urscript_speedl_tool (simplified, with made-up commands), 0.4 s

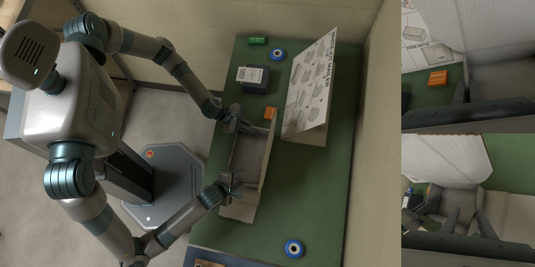R -77 1408 335, 39 80 45, -16 54 -83, 50. L 8 1452 550, 71 67 -19, -28 3 -96, 9. Camera 1483, -16 92 35, 99 17 0

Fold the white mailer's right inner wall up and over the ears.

right: speedl(in_tool([-0.006, -0.007, 0.017, -0.61, 0.30, -0.17]), a=5)
right: rq_move(156)
left: speedl(in_tool([0.000, -0.001, 0.000, 0.00, 0.00, 0.00]), a=5)
left: rq_move(255)
